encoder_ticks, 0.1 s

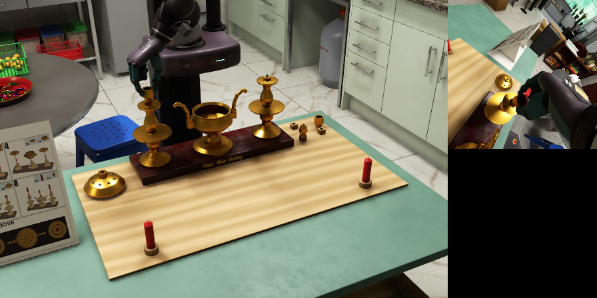R joints -27 22 -55 114 -24 38 81, 426 -229 260, 0 0 -100, 7 -100 0, 13, tips 10 26 125, 20 63 126, 7 45 70, -10 42 62, -22 41 56. Torso joints 728. Base. Camera 1680 -517 809, -80 32 -50, 38 92 -3
1737,2299,1426,3341,1770,2482,2971,13,10,26,125,20,63,126,7,45,70,-10,42,62,-22,41,56,728,0,0,2048

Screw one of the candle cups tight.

1738,2299,1426,3341,1771,2483,2970,0,16,35,122,16,57,123,7,45,69,-10,42,61,-21,41,55,728,0,0,2048
